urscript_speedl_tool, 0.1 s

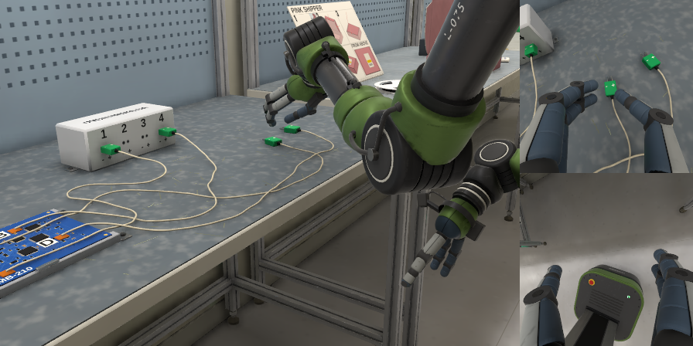R 291 508 855, -39 92 2, 64 26 72, 126, tips 0 -75 146, 12 74 147, -12 74 147. L 38 261 1082, -48 67 57, 86 22 46, 24, tips 0 21 146, 12 -20 146, -12 -20 147. Camera 1190, -1 33 94, 100 3 0

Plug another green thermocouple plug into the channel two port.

speedl(in_tool([0.000, 0.000, 0.000, 0.00, 0.00, 0.00]), a=5) # right
rq_move(0) # right
set_thumb([0.000, 0.000, 0.000]) # right
set_index([0.000, 0.000, 0.000]) # right
set_middle([0.000, 0.000, 0.000]) # right
speedl(in_tool([-0.016, 0.026, 0.001, 0.00, 0.00, 0.00]), a=5) # left
rq_move(207) # left
set_thumb([0.000, 0.000, 0.000]) # left
set_index([0.000, 0.000, 0.000]) # left
set_middle([0.000, 0.000, 0.000]) # left
